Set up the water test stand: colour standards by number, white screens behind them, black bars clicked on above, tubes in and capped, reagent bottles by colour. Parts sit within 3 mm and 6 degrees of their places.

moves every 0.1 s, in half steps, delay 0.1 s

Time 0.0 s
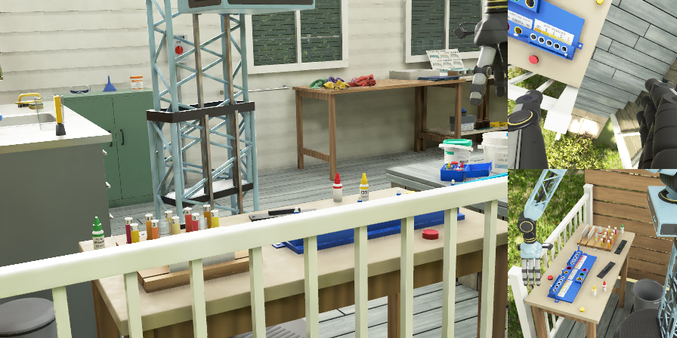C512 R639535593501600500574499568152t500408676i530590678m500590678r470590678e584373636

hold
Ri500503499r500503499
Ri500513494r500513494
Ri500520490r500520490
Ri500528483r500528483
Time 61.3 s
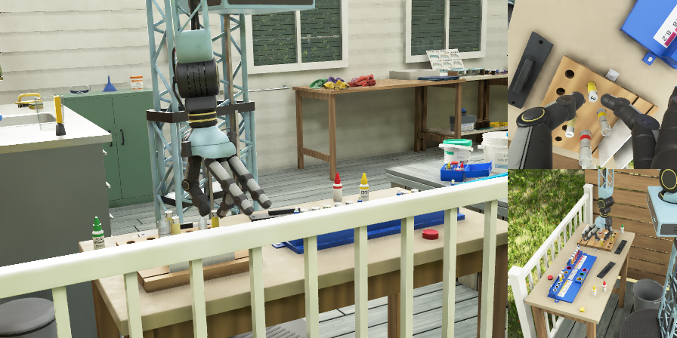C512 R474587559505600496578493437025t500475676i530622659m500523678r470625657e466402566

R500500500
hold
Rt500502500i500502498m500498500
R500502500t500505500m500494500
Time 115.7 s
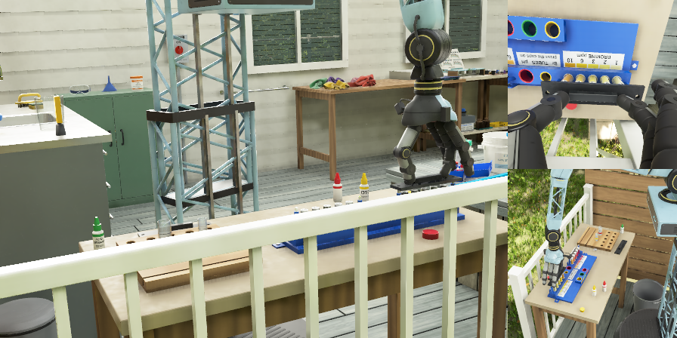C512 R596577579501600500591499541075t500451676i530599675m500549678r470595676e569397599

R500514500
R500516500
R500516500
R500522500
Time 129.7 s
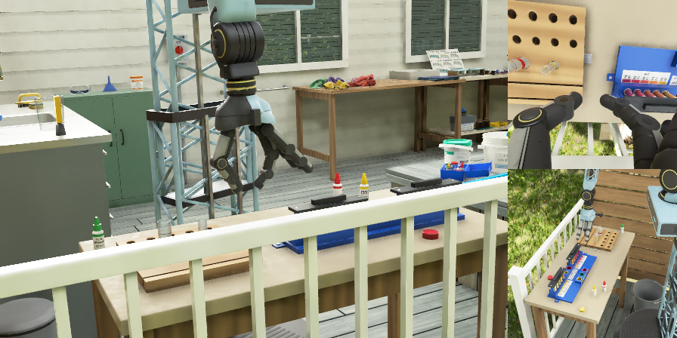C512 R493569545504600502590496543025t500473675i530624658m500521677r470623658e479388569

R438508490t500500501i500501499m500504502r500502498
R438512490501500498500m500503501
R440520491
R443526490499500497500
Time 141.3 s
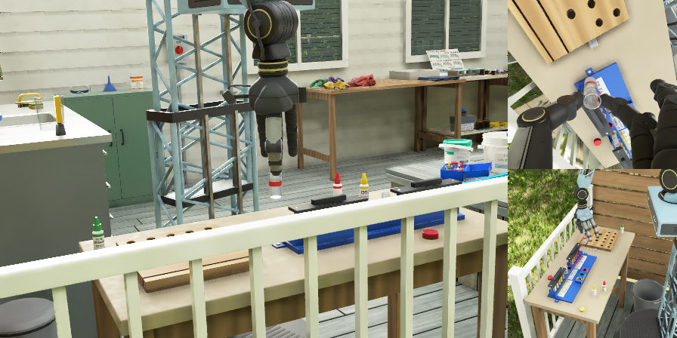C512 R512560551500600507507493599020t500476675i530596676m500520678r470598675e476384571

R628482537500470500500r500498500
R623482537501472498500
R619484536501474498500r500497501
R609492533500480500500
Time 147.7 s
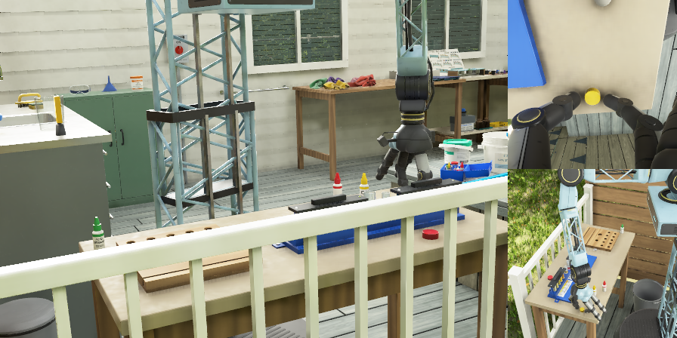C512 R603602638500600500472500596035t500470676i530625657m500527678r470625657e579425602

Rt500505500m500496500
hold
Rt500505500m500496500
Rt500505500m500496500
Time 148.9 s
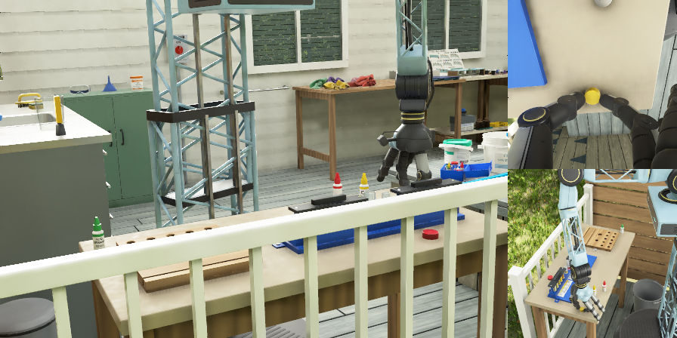C512 R603601638500600499472501596021t500477676i530618663m500521678r470617663e579425602

R478432453t500503499i500497502m500497499r500492505
R464434426i500496502r500494504
R453446405500500500500m500496499r500497502
R448458394i500496502m500495499
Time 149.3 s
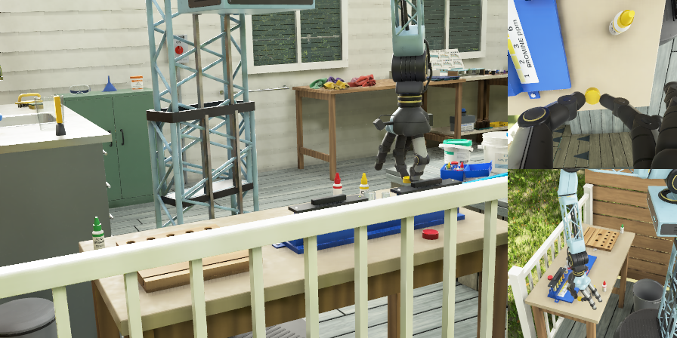C512 R597588626500600499472501596022t500477676i530611667m500522678r470608669e574411599

R446468391m500496499e455450474
R447472389r500501499e461456480
R447474389i500501500e468460487
R449474393e461466480
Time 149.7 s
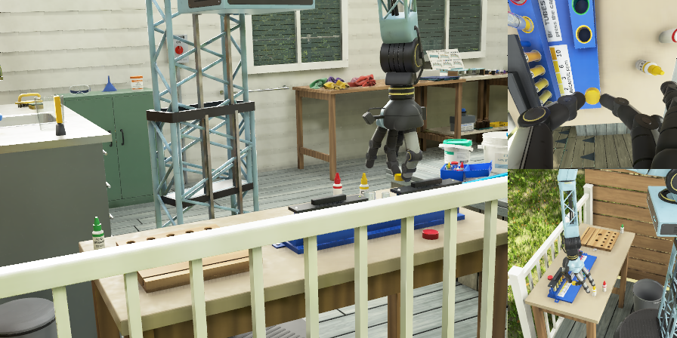C512 R586581604501600499472501596022t500477676i530609668m500521678r470608669e564400593

R454478403e437478461
R457478407e423488450
R455480406e420492450
R457482410e423492457
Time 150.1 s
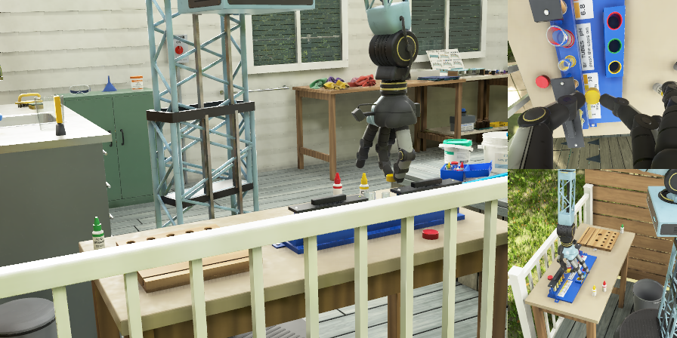C512 R577576583501600499473501596022t500477676i530610668m500521678r470609668e552395586

R469498433e443506467
R480510457e467516477
R492512483e490516489
Re501506498
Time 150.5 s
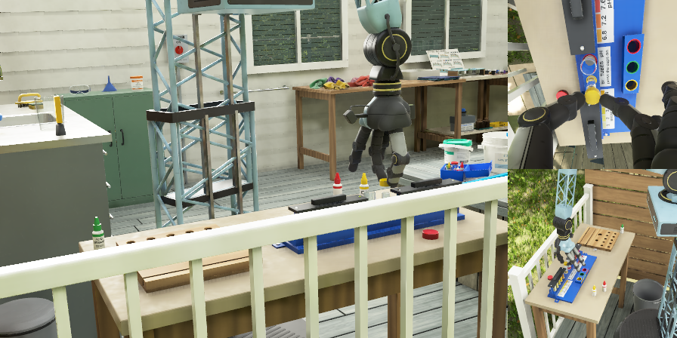C512 R571576571501600499473501596022t500477676i530610668m500521678r470609668e539396578

hold
hold
R501508498
R501516498
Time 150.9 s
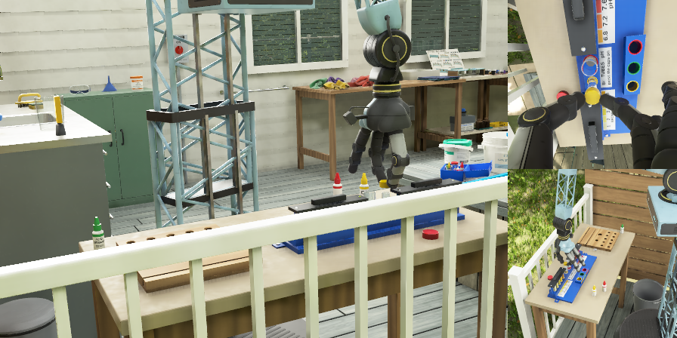C512 R571577570501600499472501596022t500477676i530610668m500521678r470609668e539396578

R502518501
R502514501
R500512500
R498512499
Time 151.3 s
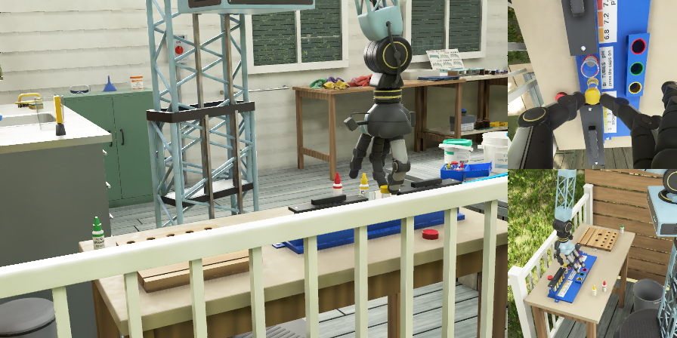C512 R571580570501600499472501596022t500477676i530610668m500521678r470609668e540399578

hold
R500502500
hold
hold
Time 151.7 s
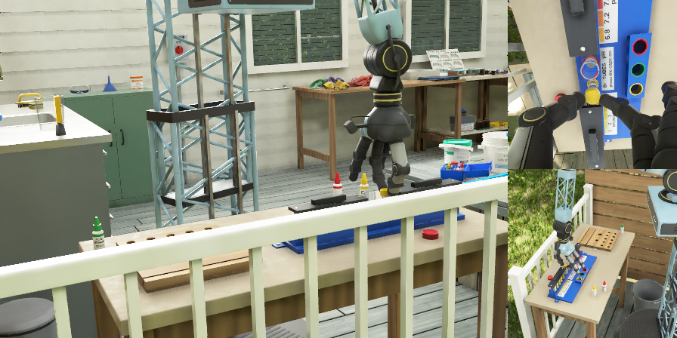C512 R571581570501600499472501596022t500477676i530610668m500521678r470609668e541401578

R500500500t500502499m500497499r500501500
R500502500t500501500m500499500
Rt500499500m500501500r500499500
R500502500r500499500
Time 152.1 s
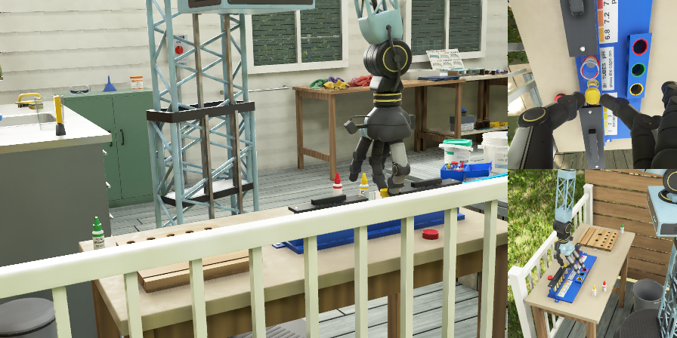C512 R571582570501600499472501596022t500476676i530610668m500522678r470610668e541401578

Rt500499500m500501500
R500498500t500498500m500501500
R500494500t500497500m500503500
R499490502t500497500i500501499r500501500
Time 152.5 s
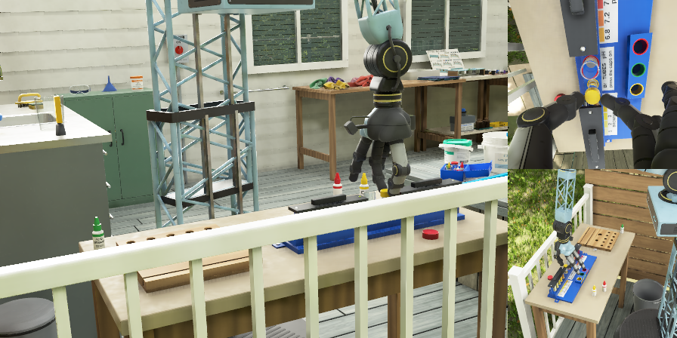C512 R571582570501600499472501596025t500475676i530610668m500523678r470609668e541401578

R499488502i500507495r500508495
R498486499i500511492r500510493
R498490499t500499500i500511491r500511492
Ri500508494r500508493
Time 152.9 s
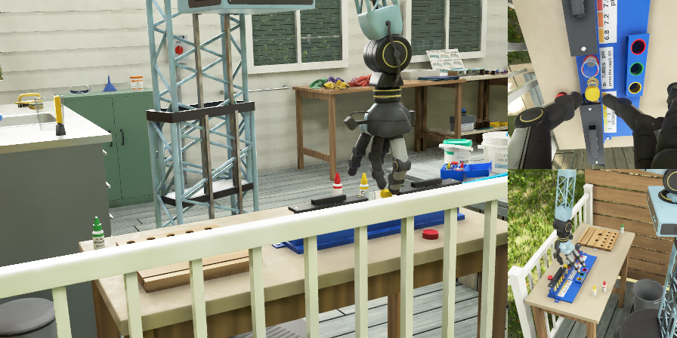C512 R571579570501600499472501596030t500472676i530618663m500526678r470617663e540399578

R499500502i500505496
Rr500502498
Rt500502500i500501499m500498500
R500498500t500505500m500495500
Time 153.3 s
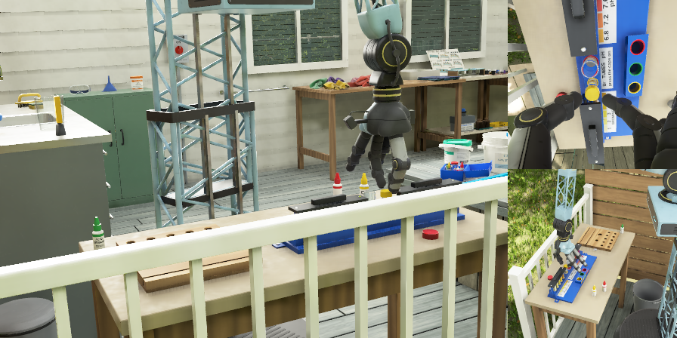C512 R571579570501600499472501596031t500472676i530625657m500526678r470620661e540398578

Rm500495500
Rt500505500m500495500
R500502500t500505500m500495500
Rt500502499m500497499
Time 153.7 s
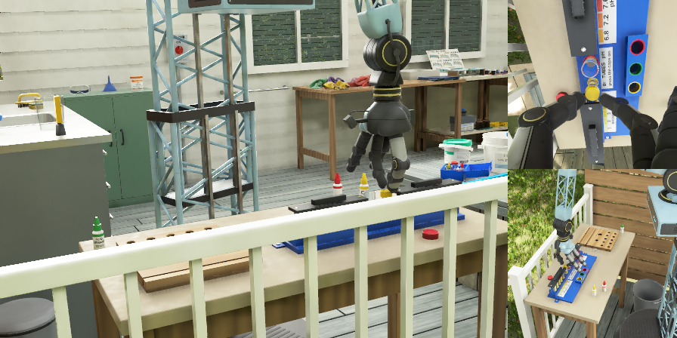C512 R571579570501600499472501596020t500477676i530622660m500520678r470622659e540398578

R500504500t500505498i500501499m500492497r500501499
R500506500t500503500i500503497m500498500r500503497
R499508502t500503499i500502498m500495499r500502498
R500510500t500506498i500499501m500491497r500499501
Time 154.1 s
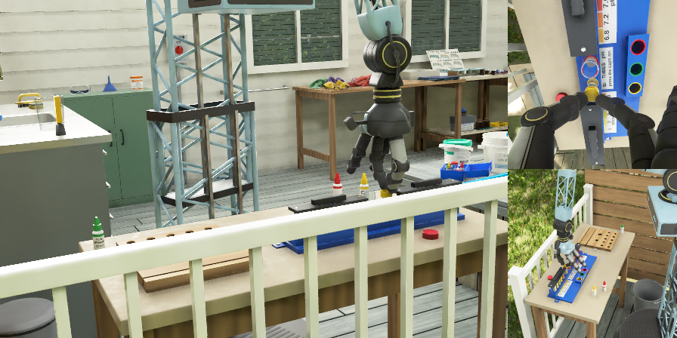C512 R571580570501600499472501596011t500481675i530621660m500515677r470621660e540399578

R500514500t500499501i500504497m500502501r500503497
R501518498t500502499i500503497m500497499r500503497
R499522497t500504499i500499500m500494498r500499500
R501526498t500504499i500496503m500492498r500497503
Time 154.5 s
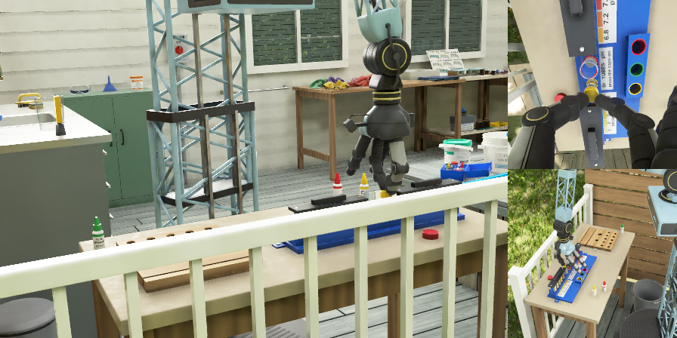C512 R571581571501600499472501596008t500483674i530621660m500514675r470620661e541400578

R501528498t500505499i500496503m500491498r500496503
Ri500498502m500490498r500497502
Rt500506499i500499501m500489498r500497502
Rt500507498i500499500m500487497r500493504
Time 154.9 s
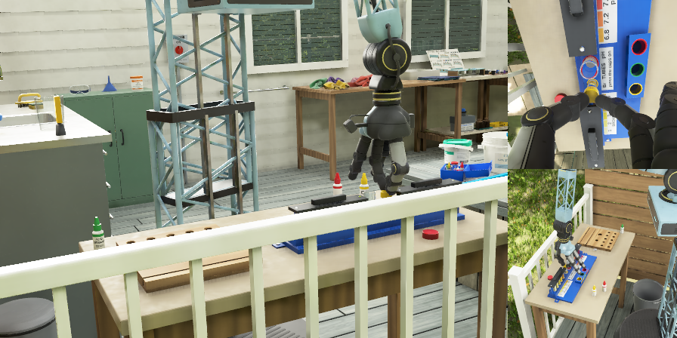C512 R571581571501600499472502596008t500483674i530613667m500514675r470614666e541400578

Ri500498502m500486497r500492505
R499526497
R499512497t500502500i500503498m500493499r500502499
R501500498t500491501i500509493m500507502r500512492
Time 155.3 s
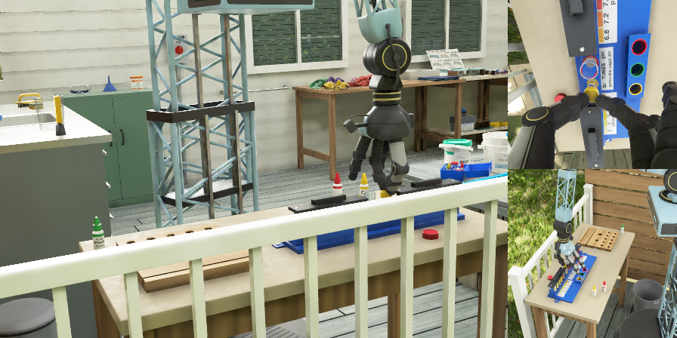C512 R571581571501600499472501596008t500483674i530611668m500514675r470607670e541400578

R501492498t500484502i500511491m500517503r500516489
R500486500t500482502i500510492m500519503r500512490
R500472500i500507494m500516501r500507494
R504464498500506500500t500494500m500506500r500505496
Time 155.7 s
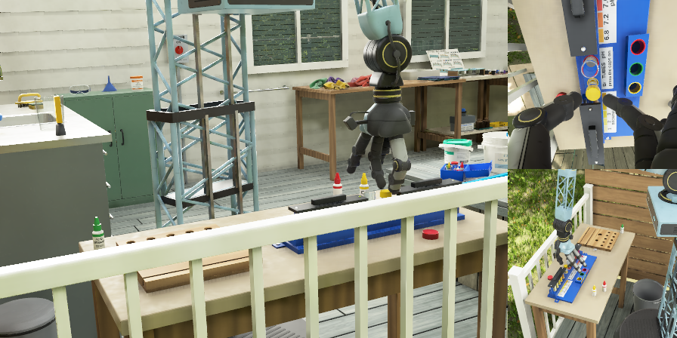C512 R571579570501600499472501596037t500469676i530623659m500529678r470620661e540399578

R519470484500528500500t500498500m500501500
R536482473500554500500i500502498
R541492469502570501500
R538494469500574500500
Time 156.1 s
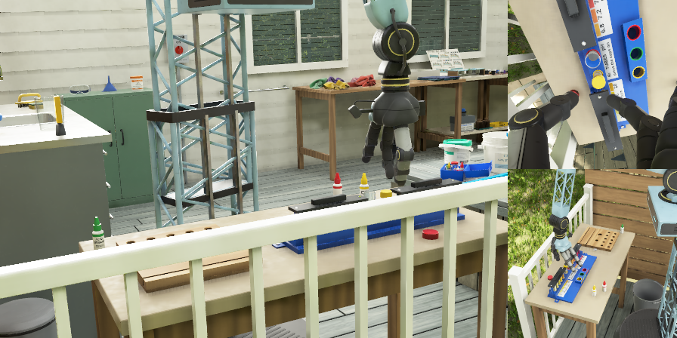C512 R576573567500600499498501600044t500466676i530623659m500533678r470623658e538395578

R533496473500574500500
R532496475500574500500
R530500474500576500500
R530504474498574499500
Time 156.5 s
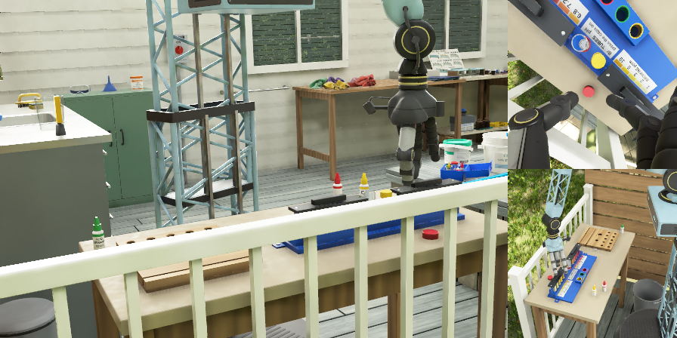C512 R583572561499600500551500586043t500466676i530623659m500532678r470623658e541397579

R529508476498574499500
R528514478500574500500
R525528478500574500500
R520546479499570502500
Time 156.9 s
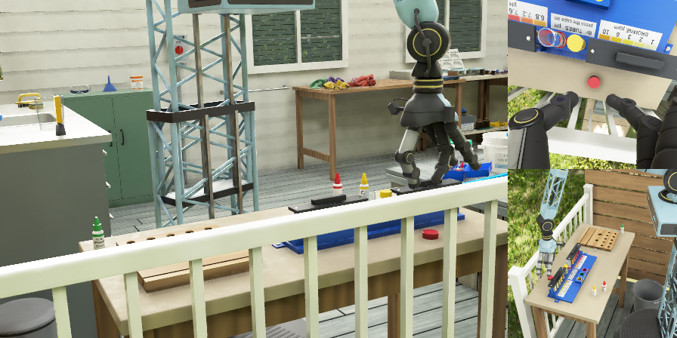C512 R589575556499600500588500547043t500466676i530623659m500532678r470623658e547400581

R514570490497550501500
R505590496498526499500
R499588502
R498568499
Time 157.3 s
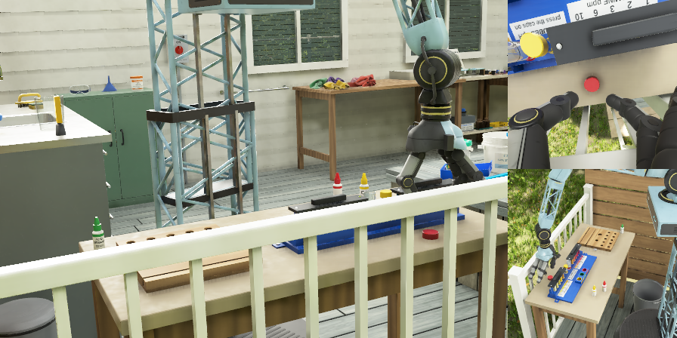C512 R591590554499600500598501517043t500466676i530623659m500532678r470623658e554413582

R500536500
R501514503500500500500
hold
hold
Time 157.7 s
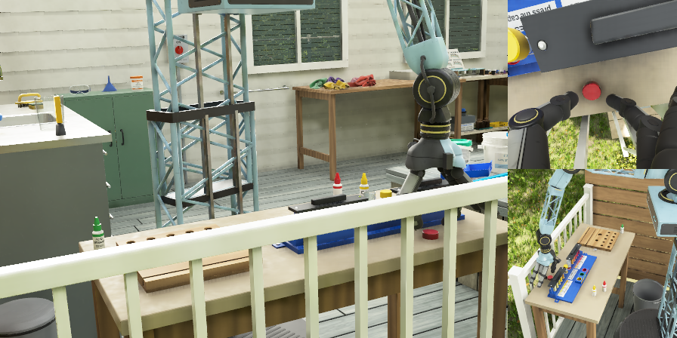C512 R591597554499600500598501517043t500466676i530623659m500532678r470623658e555422581

R497516501
R496530500
R496530500
R499516497498500499500
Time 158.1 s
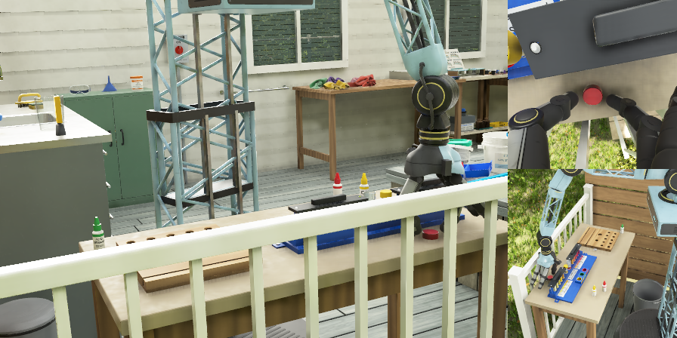C512 R591601554499600500598501517043t500466676i530623659m500532678r470623658e555425581

hold
R499504502
hold
hold
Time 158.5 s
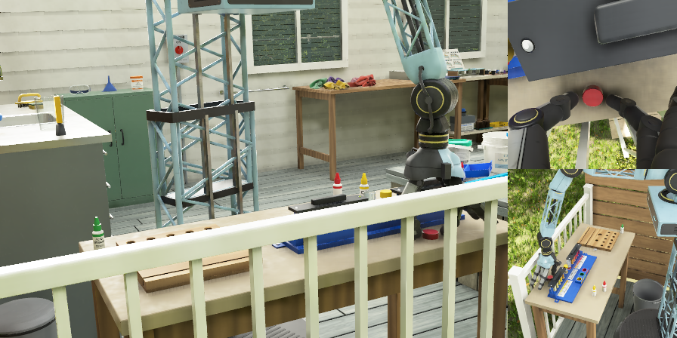C512 R591602554500600500598500517043t500466676i530623659m500532678r470623658e555426581

Rt500501500i500502498m500499500
R499502502t500505500m500496500r500501498
hold
Rt500505500
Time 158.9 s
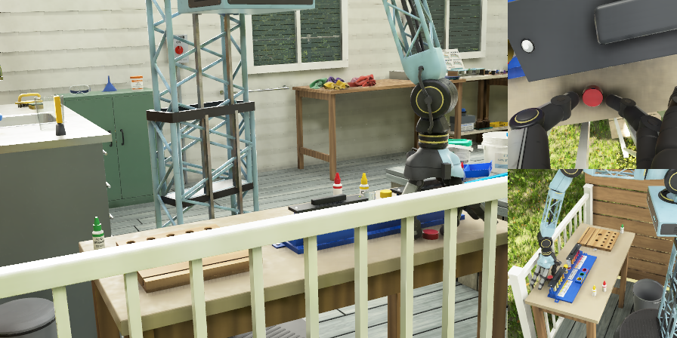C512 R591602554500600500598500517039t500468676i530622659m500530678r470622659e555426581

Rt500505500m500496500
Rt500505500
Rt500505500m500496500
Rt500499500m500501500
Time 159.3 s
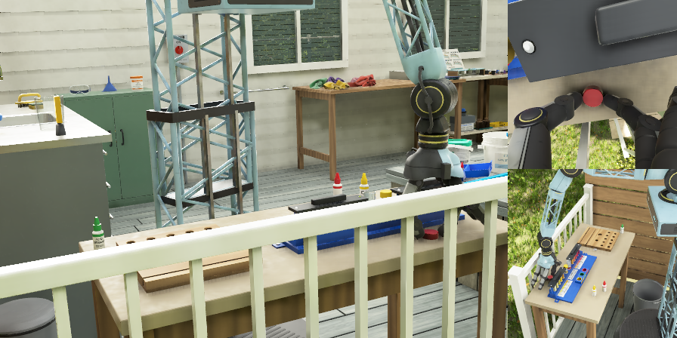C512 R591602554499600500598501517032t500473676i530622660m500527678r470619662e555426581

Rt500502499i500502498m500496499r500504496
Rt500504498i500497502m500493498r500500499
R500498500t500504499i500494505r500497502
R500480500i500494505r500496503
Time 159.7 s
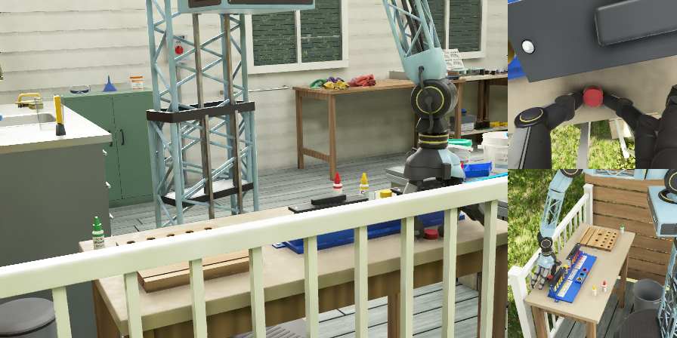C512 R591602554499600500598501517030t500474675i530618663m500526677r470616664e555426581

R497456501500502500500t500502500m500497500
R485430505500512500500r500503498
R467412512500526500500i500502499r500505496
R441406520500542500500t500503499m500496499
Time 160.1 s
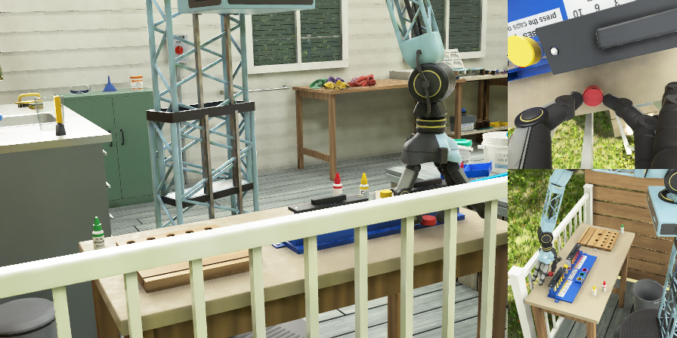C512 R589592555500600499599500512030t500473676i530614666m500527678r470611668e555418582

R422412527502554501500i500502498r500504497
R410420531502560501500m500495499
R407430532502560501500t500504499i500501499m500494498r500503497
R416452528502548501500i500502499m500493498r500500499
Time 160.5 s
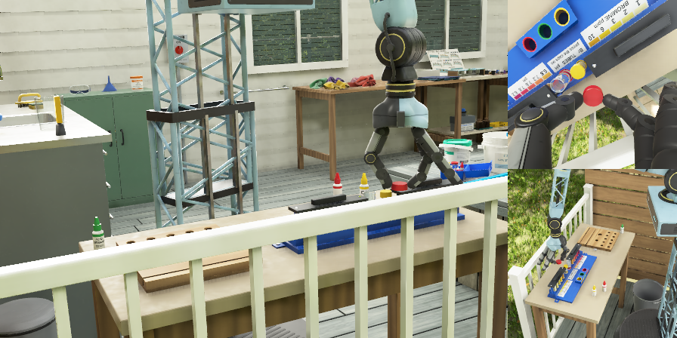C512 R572574560500600499596500473030t500474676i530612667m500526678r470615666e550396585

R430480522502536501500t500505499i500501499r500498501
R455514515502522501500
R479532508502512501500i500499501r500502498
R493528503502506501500i500495503
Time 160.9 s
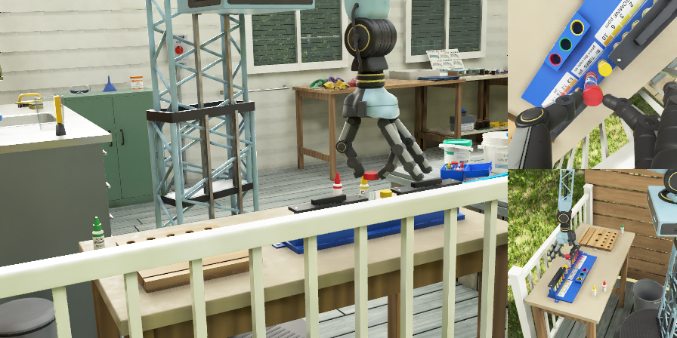C512 R560572564500600500588500452029t500474676i530612667m500526678r470608671e545388584

Rt500503499i500496502m500496499r500505496
Rt500502499i500500499r500508495
Ri500500499r500509494
R500502500r500509494
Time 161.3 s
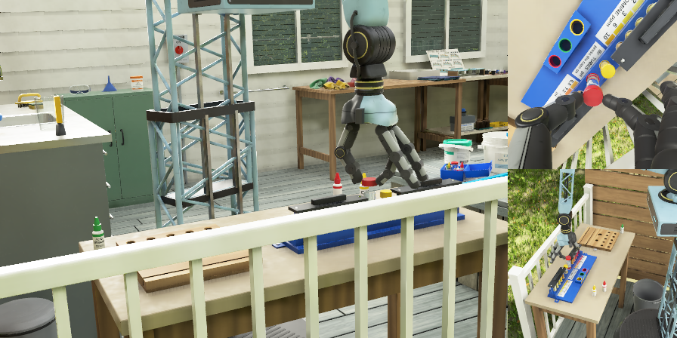C512 R559574564500600501587501450030t500473676i530609669m500526678r470608670e545392583

R499510502i500500501
R498520503
R499522502i500501500r500503498
R501516498i500501499
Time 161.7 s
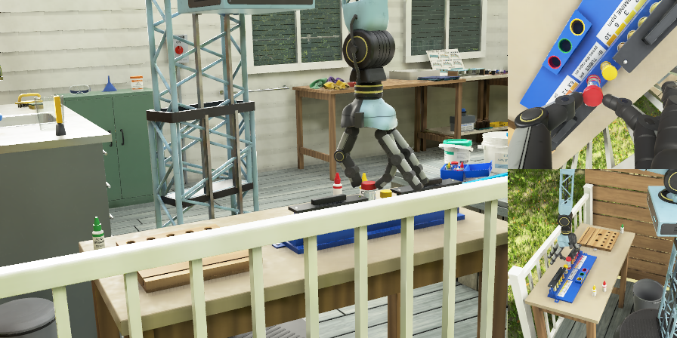C512 R559577565499600501587501450030t500473676i530610669m500526678r470614666e546393583

R500512500i500503498
R499512502i500502498
hold
hold
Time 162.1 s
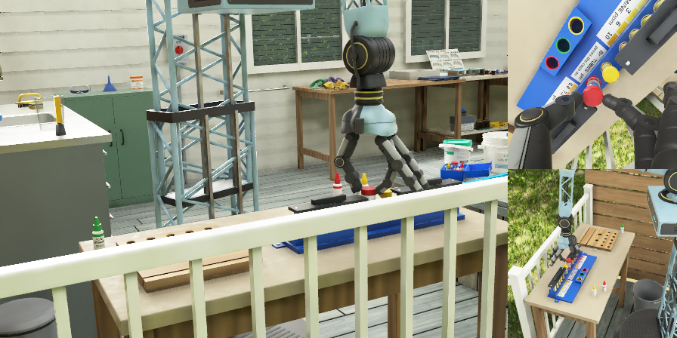C512 R559579565499600501587501450030t500473676i530612667m500526678r470616664e547396582

Ri500499501
hold
R500500500i500499501m500497500
R500502500t500501500i500500499m500499500
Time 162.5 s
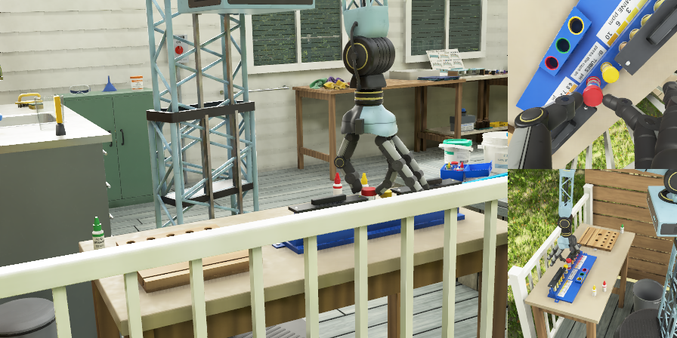C512 R559579565500600501587501450030t500473676i530611668m500526678r470616664e547397582

R500502500t500499500m500501500
R500502500i500501499
R500502500t500499500
Rt500498500m500501500
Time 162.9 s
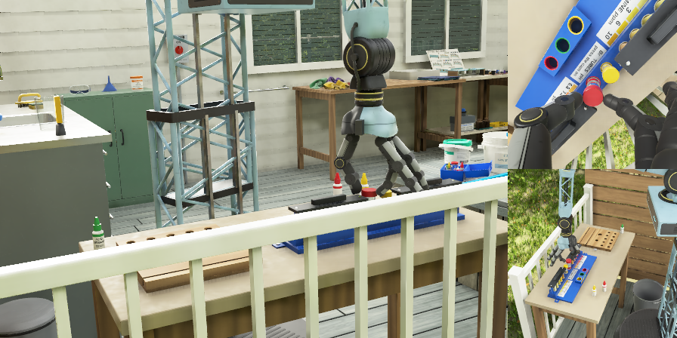C512 R559580565500600501587501450032t500472676i530611667m500528678r470616664e547397582

R500498500t500497500m500502500
R500494500
R500490500t500497500i500505496r500503497
R502486501i500509493r500506495
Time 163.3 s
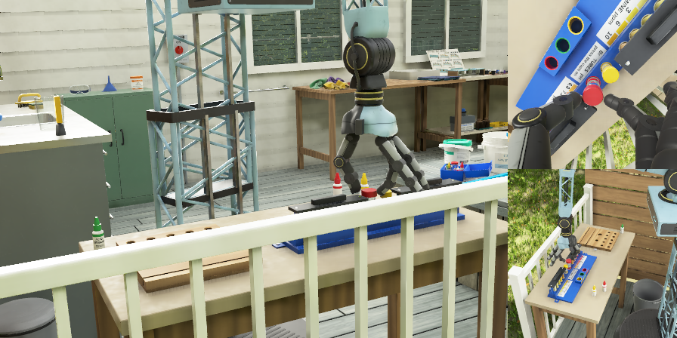C512 R559579565500600500587501450036t500470676i530612667m500529678r470616664e547397582

R503486499i500510493r500507494
Rt500499500i500507495
R500496500i500505496r500503497
Rr500502498
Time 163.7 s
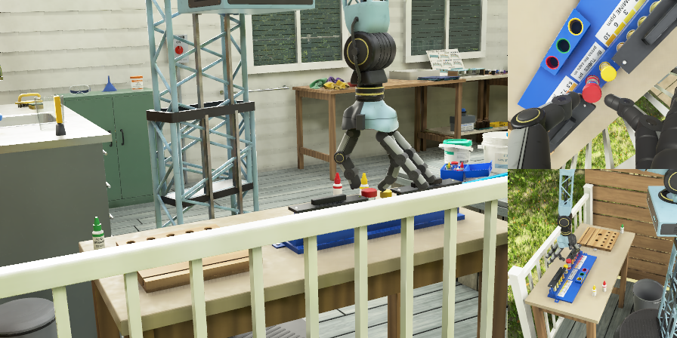C512 R560577565500600500587501450038t500468676i530623659m500529678r470623659e546395583

Ri500504496
Rt500502500i500503497m500498500
Rt500505500m500495500
R497498501t500509500
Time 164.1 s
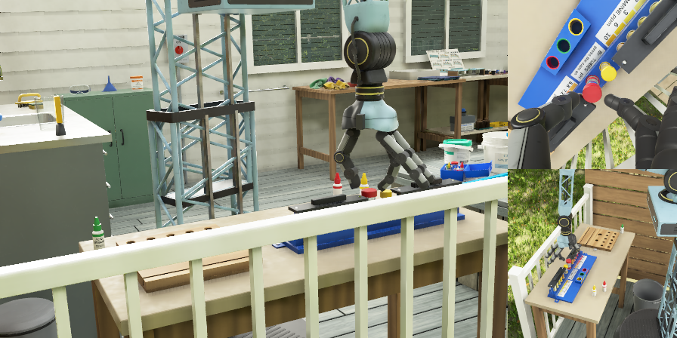C512 R560577565500600501587501450037t500469676i530621660m500529678r470624657e546394583

Rt500505500m500495500
R499500502t500505500m500495500
R500504500t500504500m500495500
Rt500502499m500498499
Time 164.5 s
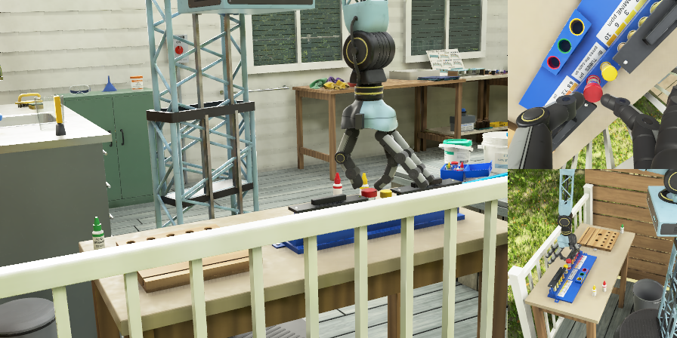C512 R559577565500600501587501450024t500475676i530621660m500523678r470624657e546394583

R500506500t500506498i500502498m500492497r500497503
R500508500t500501500i500504496m500499500r500501500
R500512500t500504499i500502498m500494499r500498502
R500514500t500507498i500499501m500490497r500496504
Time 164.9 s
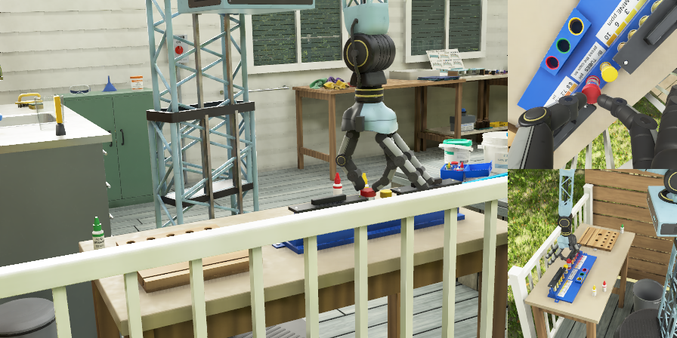C512 R560578565500600500587500450016t500479675i530620661m500518676r470624658e546395582

R498520503t500509497i500495504m500486495r500491507
R496526502i500493505r500491507
R496528502i500492506r500492506
R498530503i500492505r500492505
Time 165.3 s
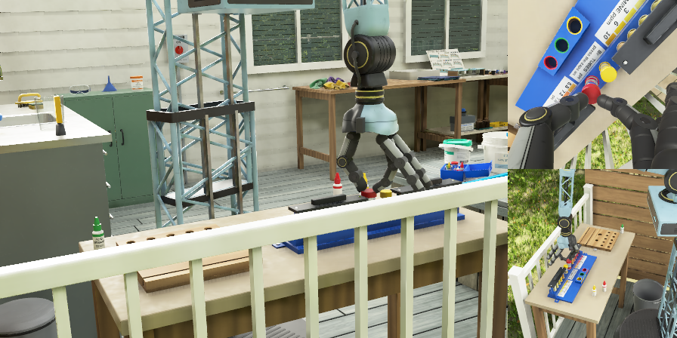C512 R560579564500600500587500450012t500482673i530614666m500518676r470615665e547396582

Ri500492505r500492505
Rr500492505
Ri500494504r500492505
Ri500494503r500492505
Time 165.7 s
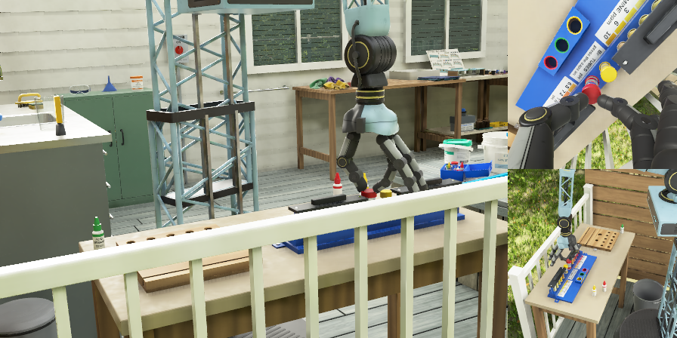C512 R560579564499600500587501450013t500482673i530606671m500518675r470606671e547396582

R498528503r500494503
R498516503t500501500i500504497m500492498r500503498
R498502503t500492502i500516490m500504501r500514491
R496494502t500486503i500516490m500512503r500516490
